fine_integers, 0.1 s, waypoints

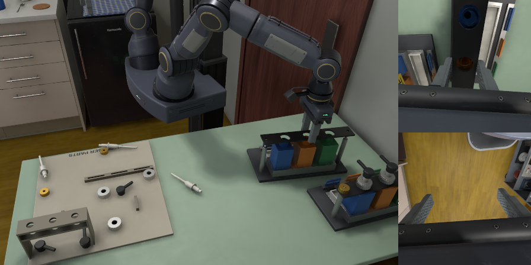R 250 -279 305, 0 0 -100, 0 100 0, 110. L -149 650 149, 0 0 -100, -32 -95 0, 41. Base. Camera 510 1196 775, -37 -69 -62, -88 47 1
25023,-27872,30525,0,-31414,4,11000,-14882,65002,14855,30996,-5116,-21,4073,0,0,0

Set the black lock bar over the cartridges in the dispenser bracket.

25030,-27879,30522,0,-31412,-11,11000,-14942,64986,14450,30992,-5255,-145,3120,14,-21,-12
